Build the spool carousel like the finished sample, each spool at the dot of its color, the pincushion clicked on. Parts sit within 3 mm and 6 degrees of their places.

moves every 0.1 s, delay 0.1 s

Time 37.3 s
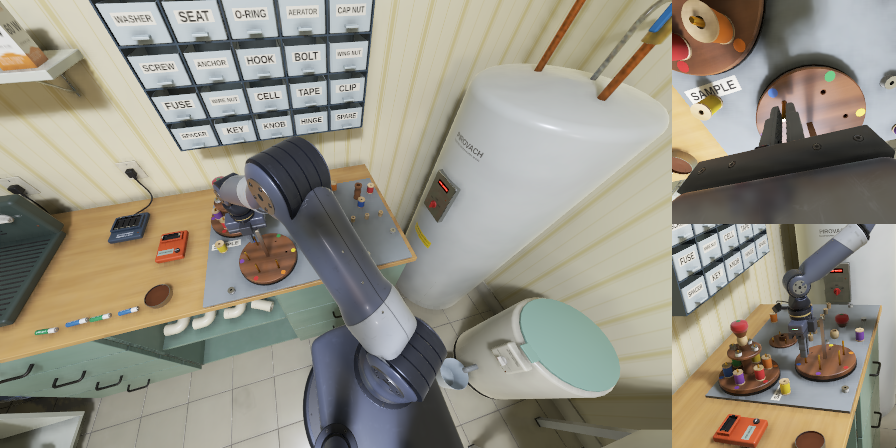C552 R433660358500600499597500526013e486552310

R501500500
R501495500
R501487499
R504476500500501500500
R508468502500502500500
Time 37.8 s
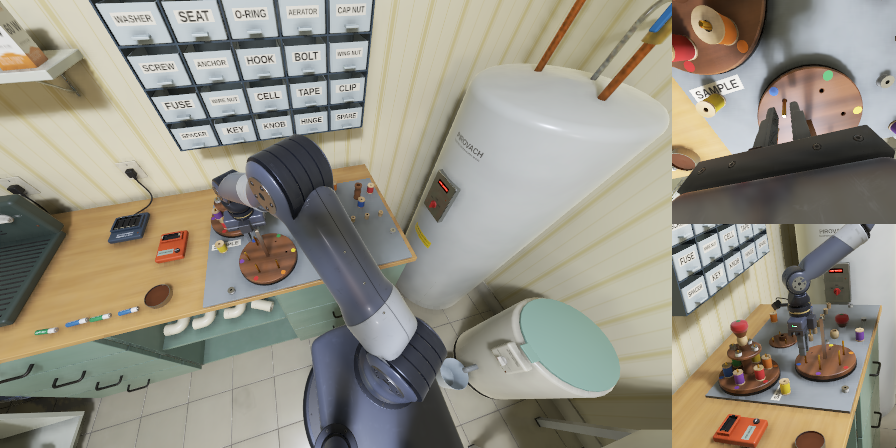C552 R433657358500600499597500526020e487551309

R516466507500505500500
R528469512500508500500
R538478515500511500500
R543490516500512500500
R545500517500512499500
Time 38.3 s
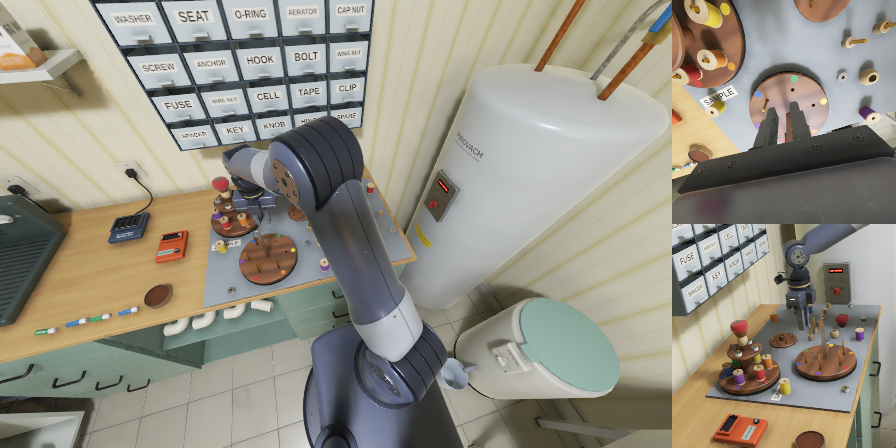C552 R443642363500600499599500515020e496543307

R545508516500513499500
R545513514500513500500
R544516514500513500500
R543517515501513499500
R543517516501512499500
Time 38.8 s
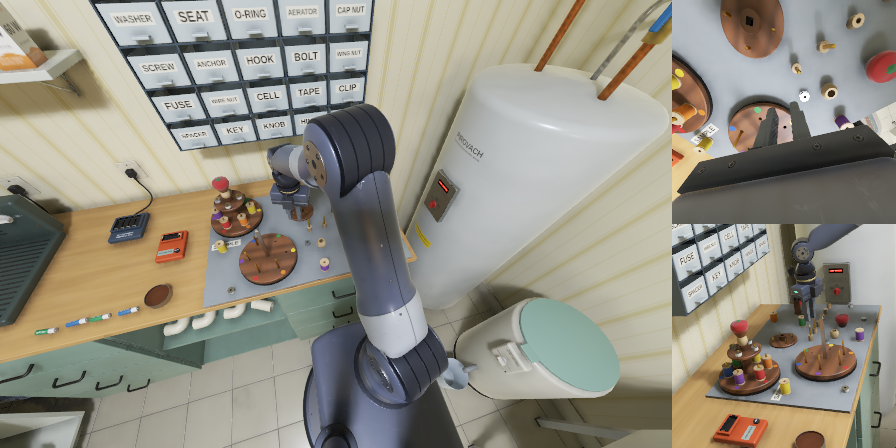C552 R469648373500600499599500488020e506541310

R542514516500511500500
R539511517500510500500
R530507515500507500500
R521504512500505500500
R513502507
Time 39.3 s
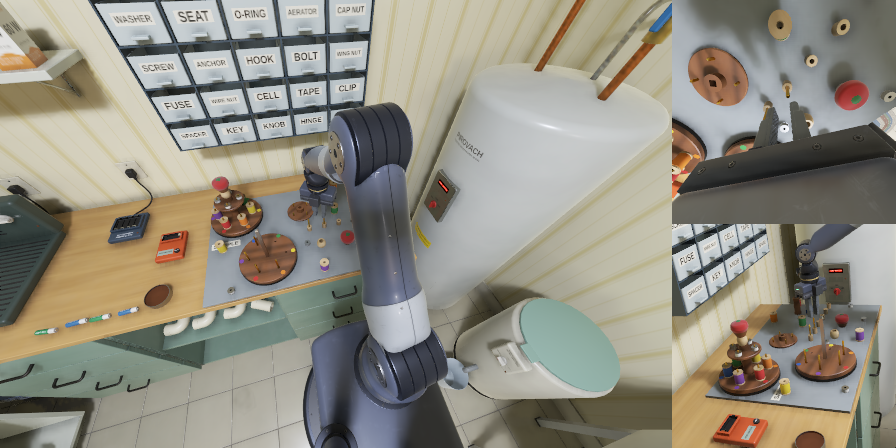C552 R488654382500600499596500471020e513543317

R506501503
R502500500
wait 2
R501511499501500499500
R501522499
R501522499
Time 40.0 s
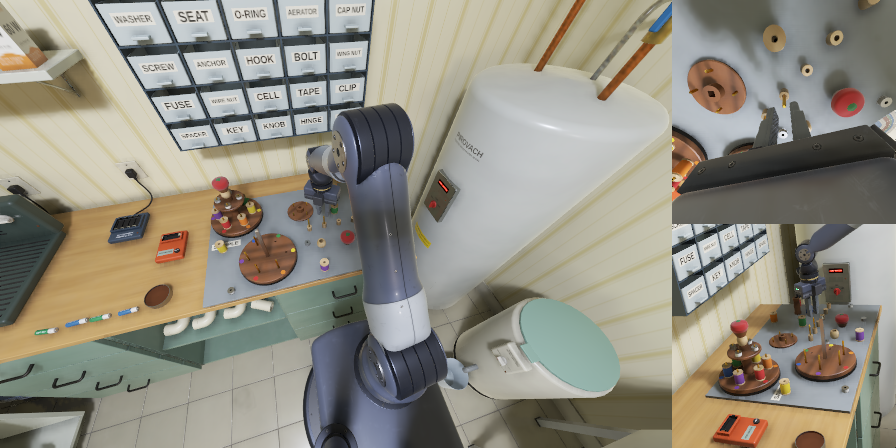C552 R490656383501600500595499470020e514544319

R502515499
R502507499
hold
R501500499
hold
R501500499500501500480
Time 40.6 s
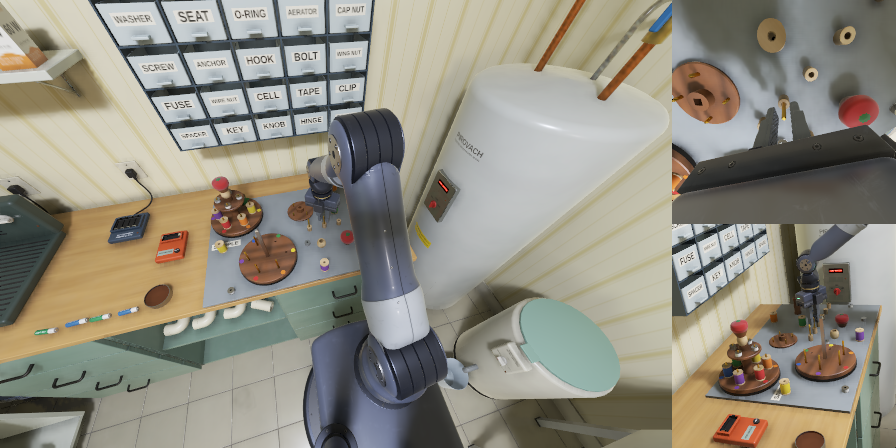C552 R490663383501600500595499470020e513547322

hold
hold
hold
hold
hold
R501498499
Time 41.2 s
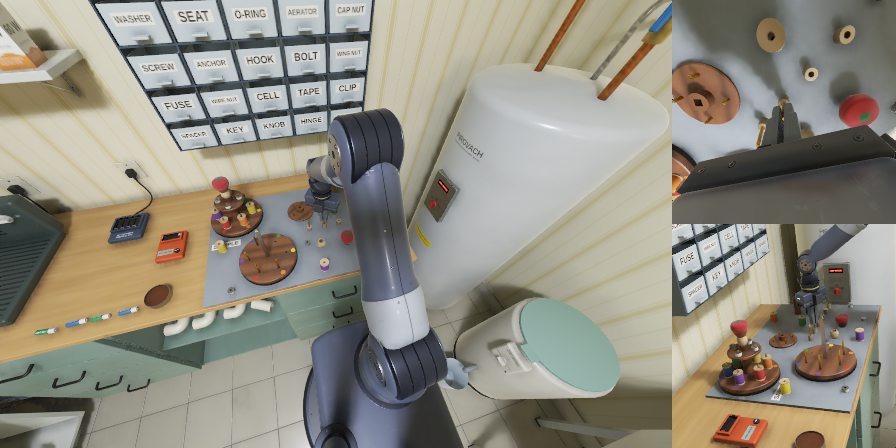C552 R490663383502600500595498469004e513547322

R501491499
R501481499
R499471496
R494467490500501500500
R481478480500506501500
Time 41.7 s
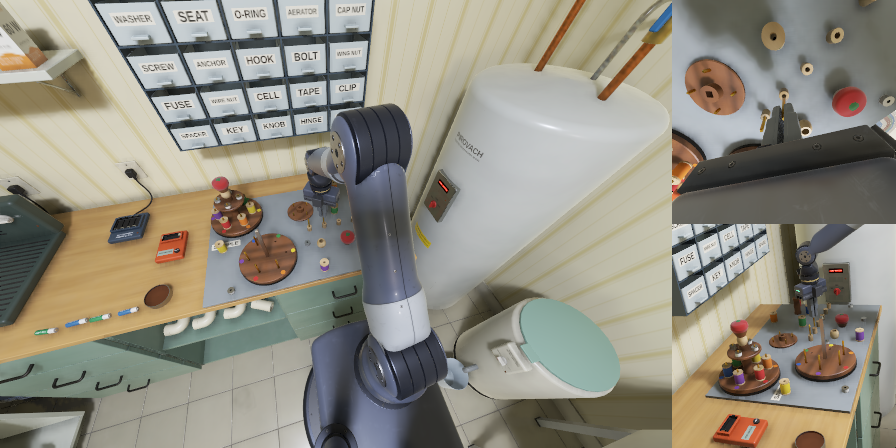C552 R489654382501600500595499469004e514544318

R468493472500511501500
R459501472500514500500
R455504476500515500500
R452505481500516501500
R453504483500516501500
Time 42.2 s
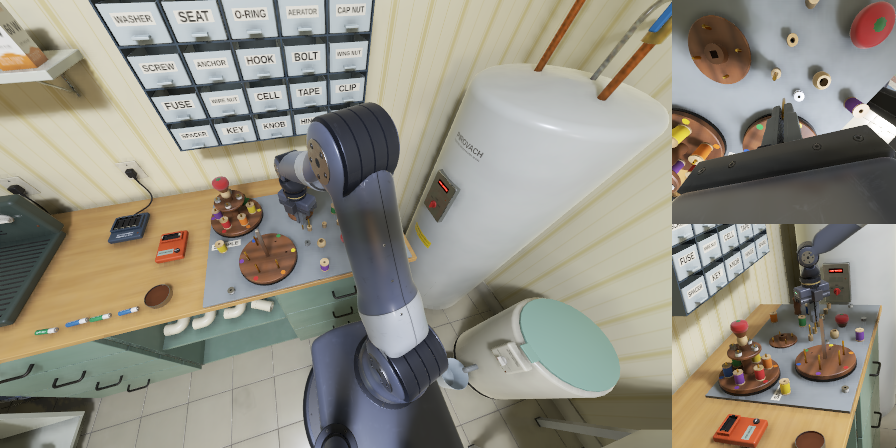C552 R469651370502600500585499448004e507540310

R456503484500515501500
R461502485500512501500
R472504488500508501500
R484506491500505501500
R494504495
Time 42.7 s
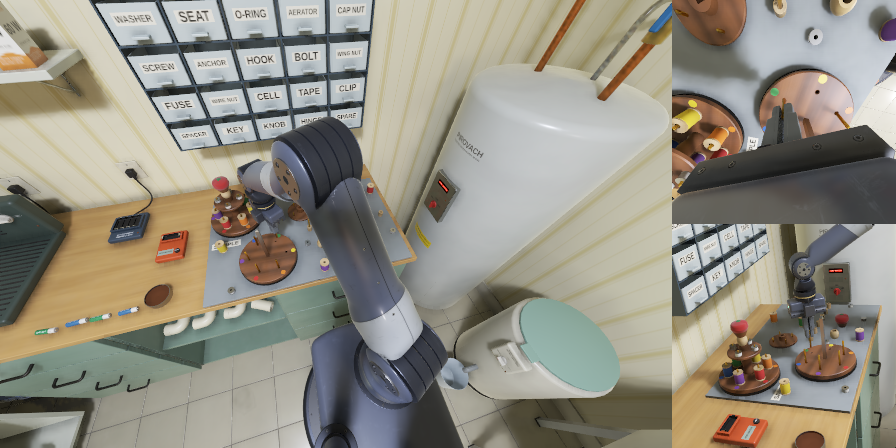C552 R449653363501600500572499431004e496544309

R499501498500501500500
hold
R502500499
hold
R502503499
R502506499
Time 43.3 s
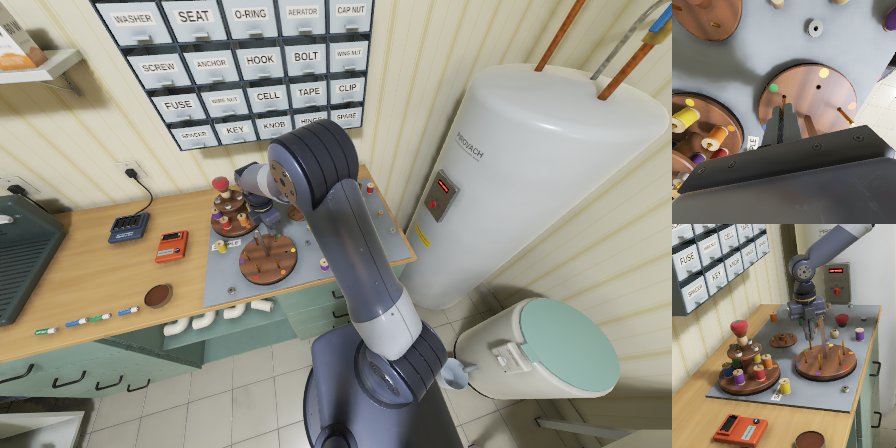C552 R448654362501600500571499430004e495545309

R502508499
R501509499
R501509499
R501508499
R501506499
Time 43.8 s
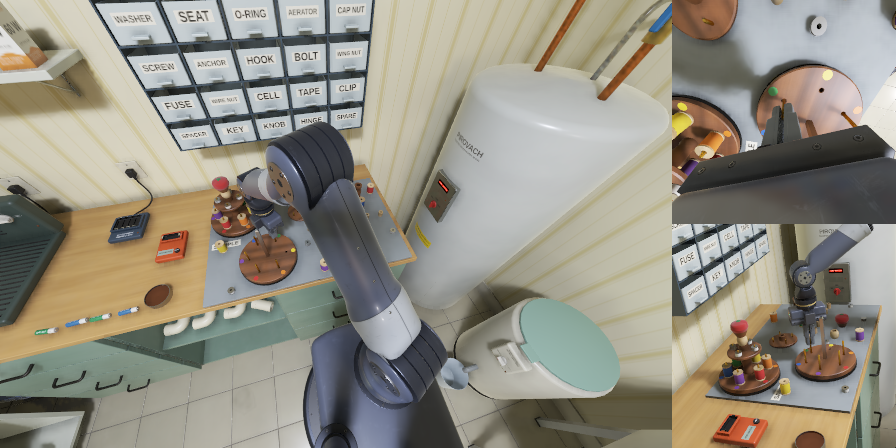C552 R448658362501600500571499430004e494547310

R502504499
hold
hold
R501501500500500500516
hold
hold
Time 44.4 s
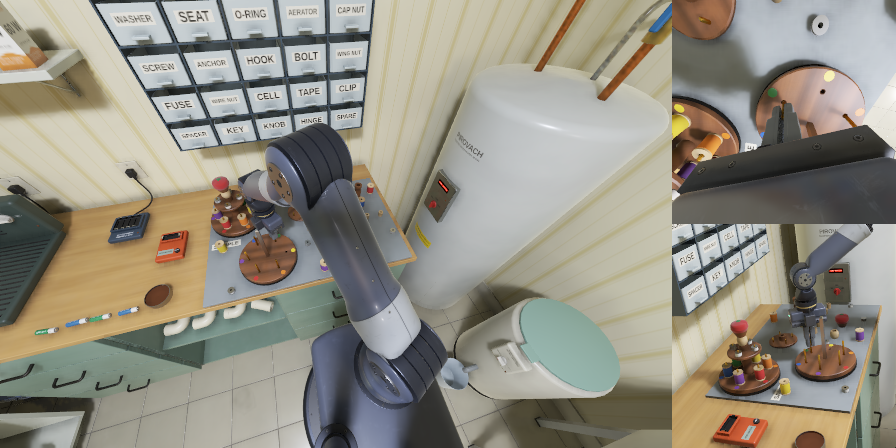C552 R448660362501600500571499430004e493547311

R502501499500500500500
hold
hold
hold
hold
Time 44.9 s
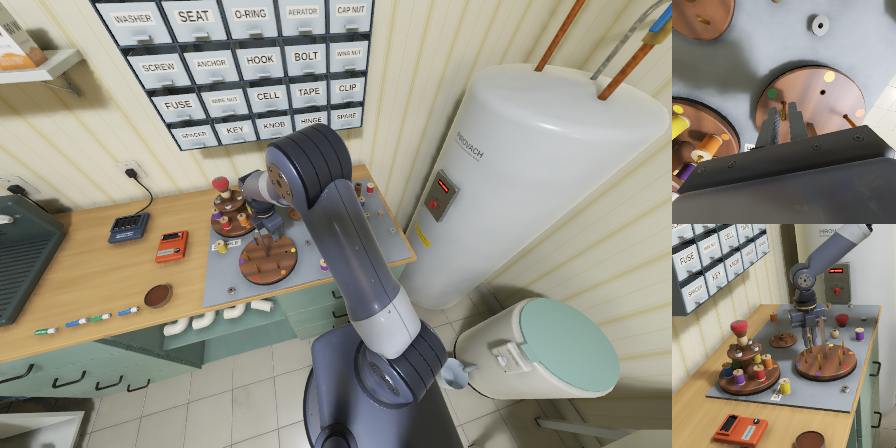C552 R448660362501600500571499430020e493548311

R501495499
R501488499
R504483503
R511483509500498500500
R520488515500496500500
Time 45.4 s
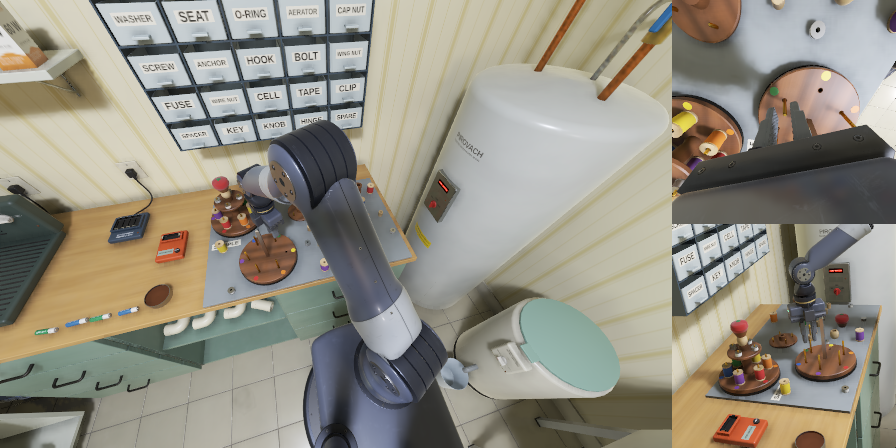C552 R448656363501600500571499430020e495546310

R529496520500494500500
R535501522500492500500
R539500521500492500500
R538498518500492500500
R536498516500493500500
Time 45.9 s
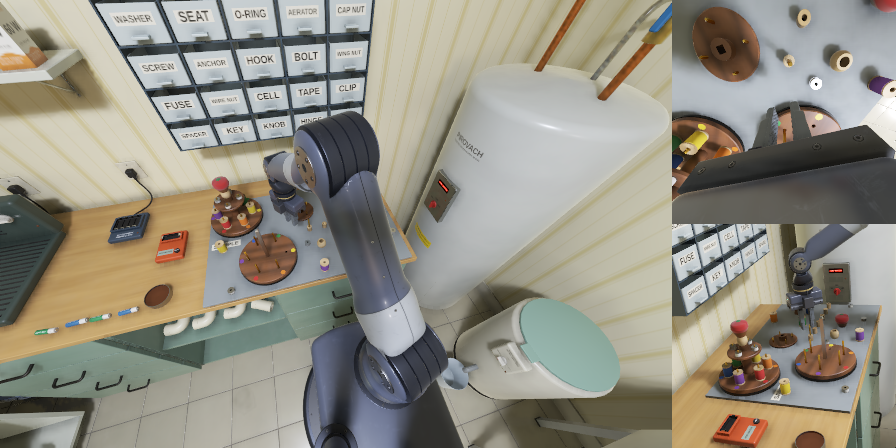C552 R465653374501600499580499439020e502545314

R529500513500495500500
R520502509500497500500
R511504504500498500500
R505502501
hold
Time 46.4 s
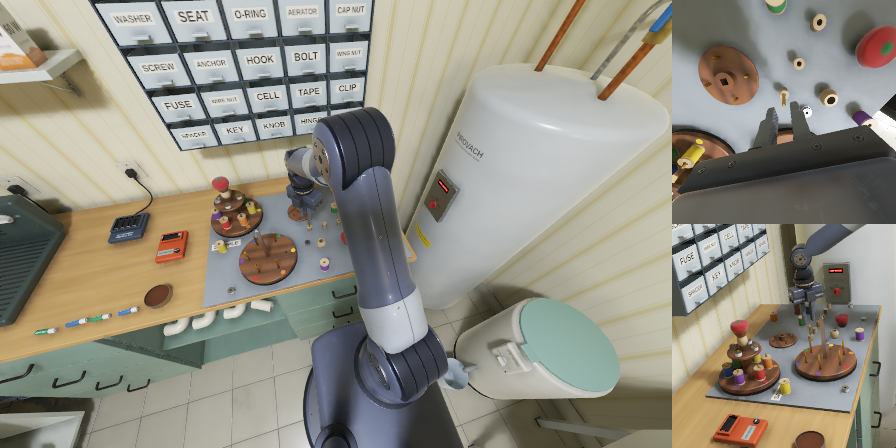C552 R476654379501600499584499446020e508544317

hold
R501511500501500500500
R501522500
R501522500
R501515499
R502508499
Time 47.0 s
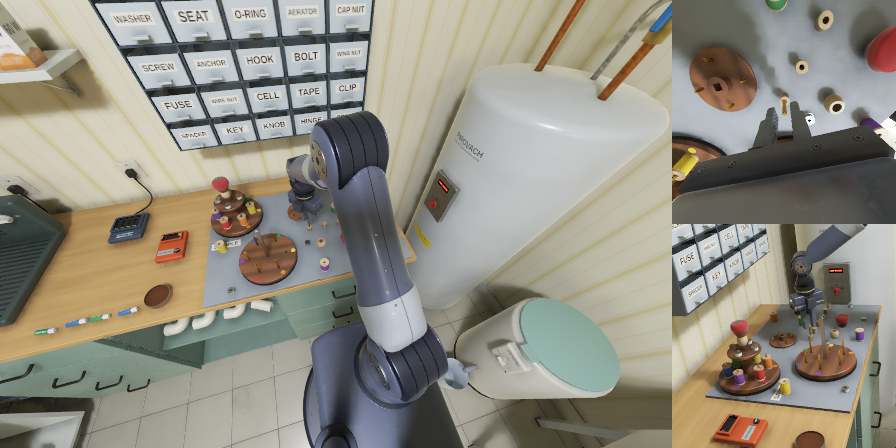C552 R476661380501600500584499446020e507547320

hold
R501500499
hold
hold
hold
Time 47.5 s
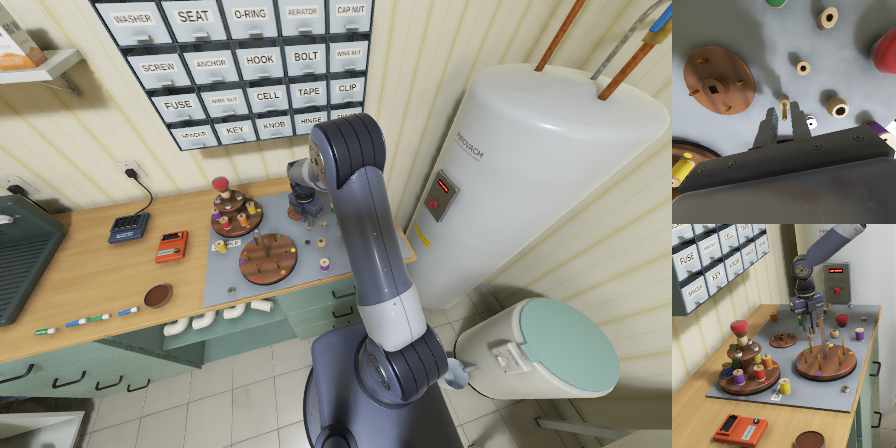C552 R476663380501600500584499446020e506548321

R502499499500500500480
hold
R501500499
hold
hold
hold
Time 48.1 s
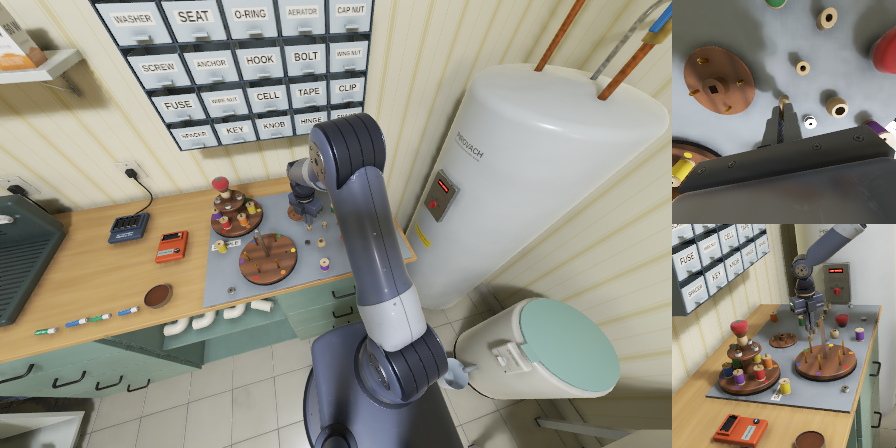C552 R476663380501600500584499446005e506548321

R501496499
R502487499
R501476498
R501467496
R494471486
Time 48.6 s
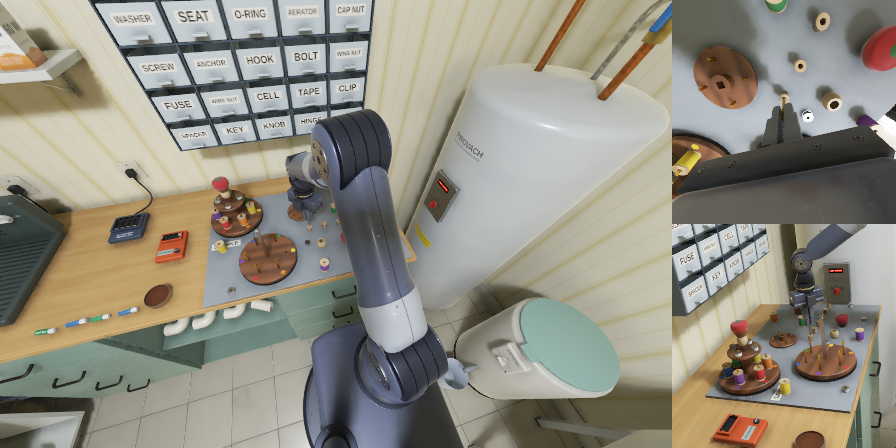C552 R476658380501600500584499446005e507546318

R485484471500499500500
R477497461500498500500
R474504460500497500500
R474506461
R478506463499498501500
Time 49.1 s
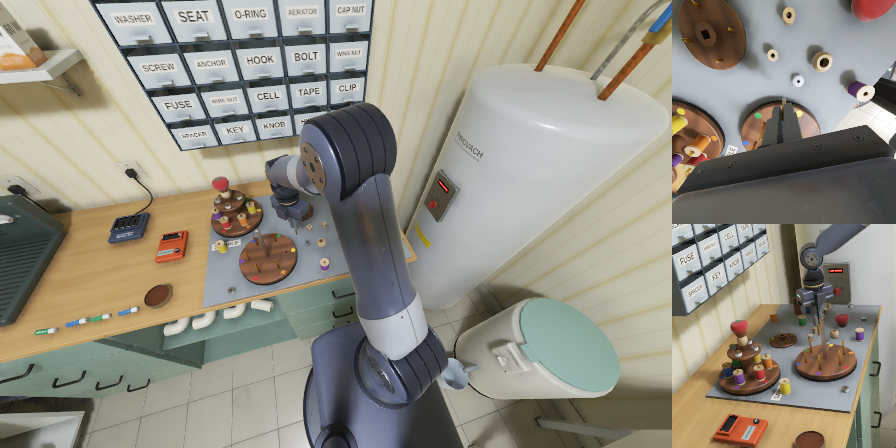C552 R465651363502600500586499448005e506539307

R485506470499498501500
R491507479
R496506487
R499503494
hold
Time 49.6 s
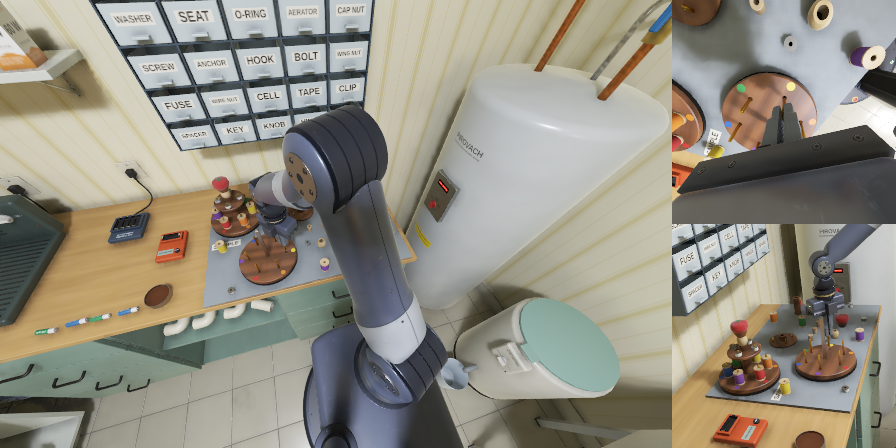C552 R459654351501600500587499450005e502538302

hold
hold
R502502499501500500500
R502505499
R502508499
R501509499
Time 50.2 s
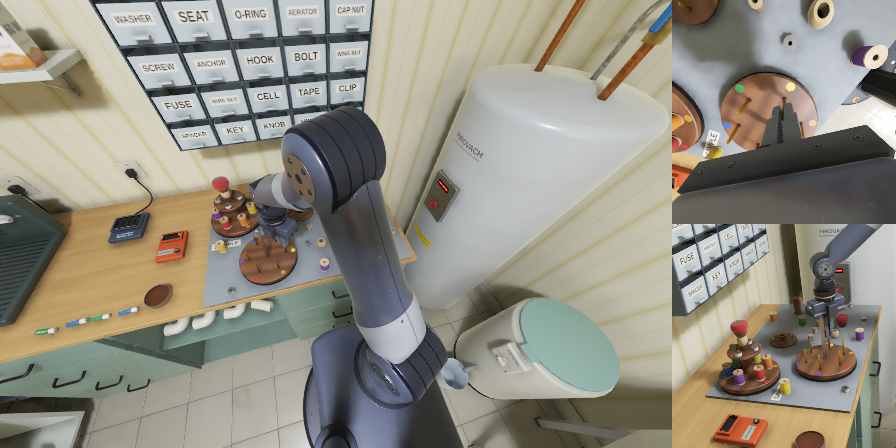C552 R459655351501600500587499450005e502538302

R501509499
R502508499
R502506500501500500500
R501505499
hold
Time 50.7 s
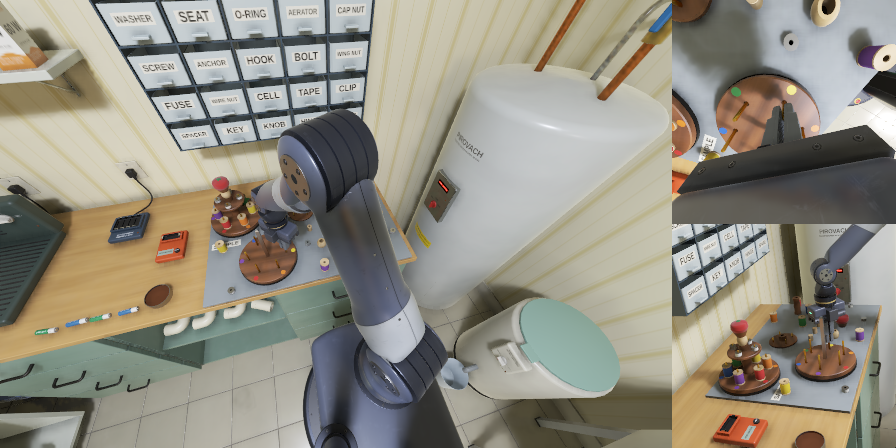C552 R459660351501600501587500450005e500540304

hold
R501502499500500500537
hold
hold
R502499499
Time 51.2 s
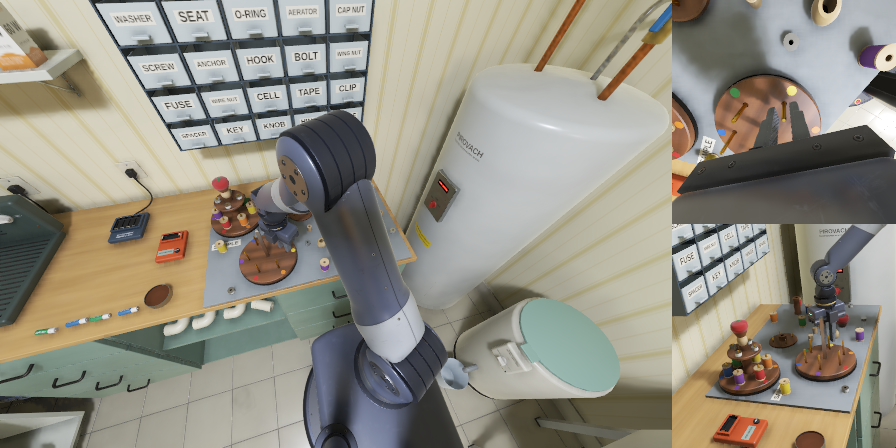C552 R459660351501600501586499450023e499540305

hold
hold
R501498500
R501490500
R500481500
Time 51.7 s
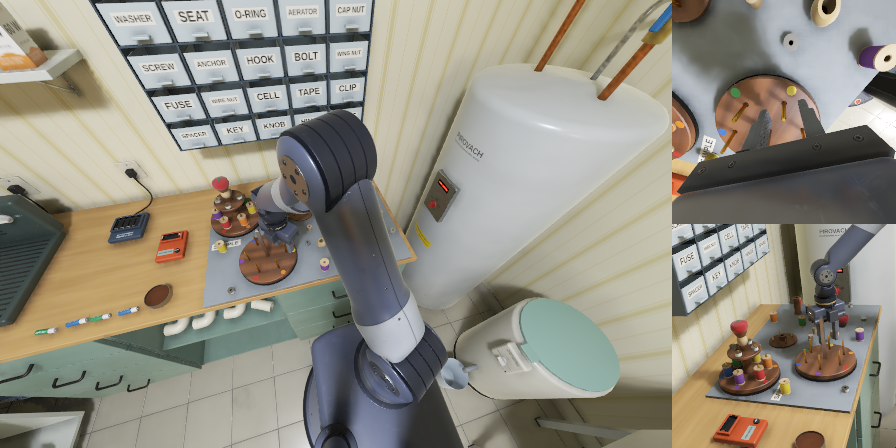C552 R459660351501600501587499450042e500540304

R494474507
R484472515
R471477519
R459485518499501500500
R452493512
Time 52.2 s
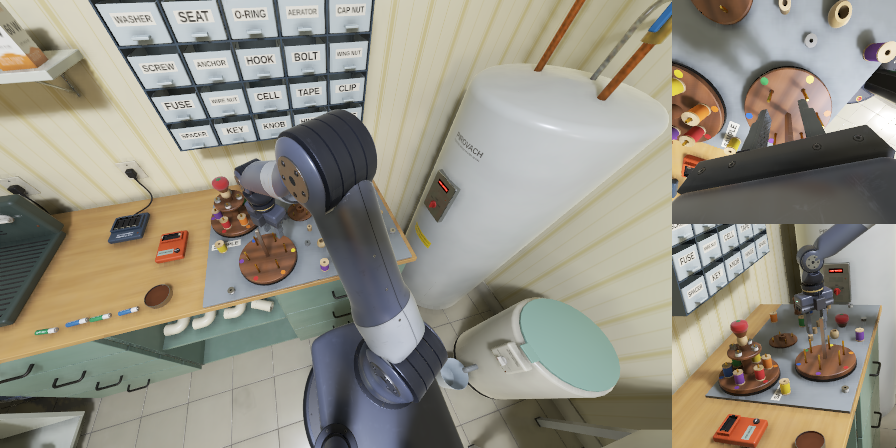C552 R449647358501600501586499450042e499540303

R450498505500501500500
R449503498500502501500
R450508494
R451513492500501501500
R452517491
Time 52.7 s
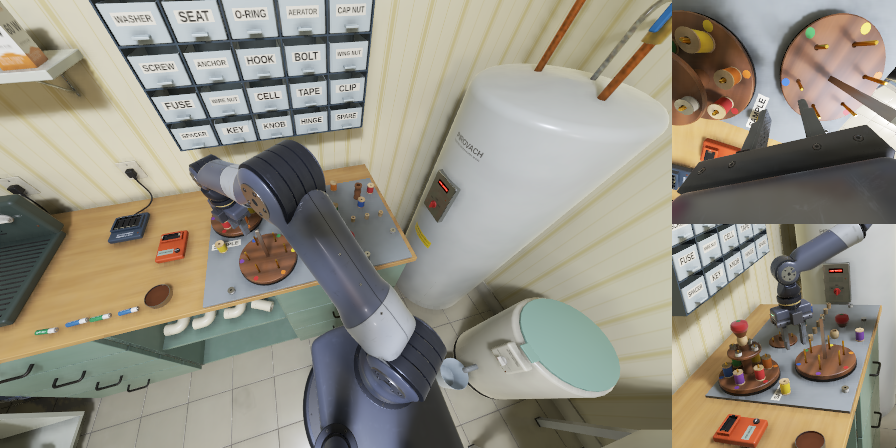C552 R421649359502600500585499447042e484552308

R457519493500501501500
R464520495
R475519497500501501500
R486515498
R495508499
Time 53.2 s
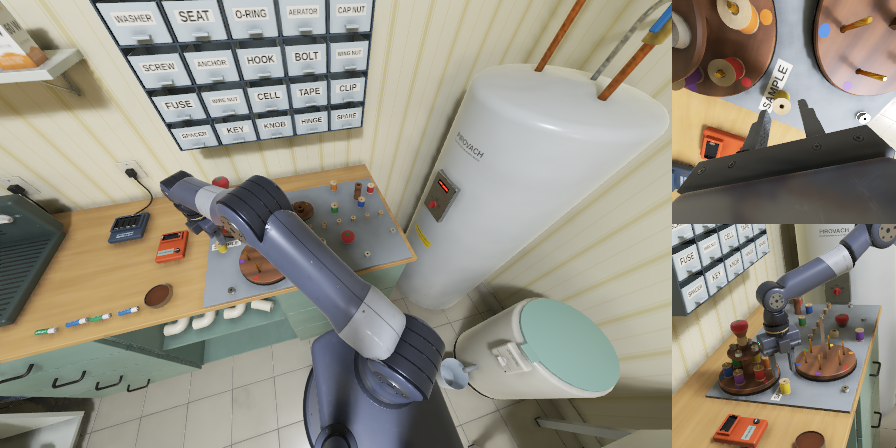C552 R402659357501600499584499446042e469569310

hold
hold
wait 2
R502509499
R503518499
R503519498
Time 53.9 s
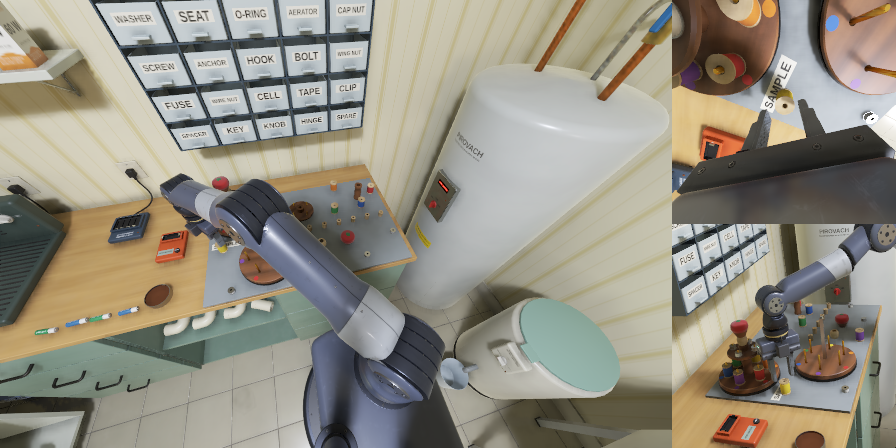C552 R401661357501600500584499446042e468572311

R502512499
R501506499
hold
hold
hold
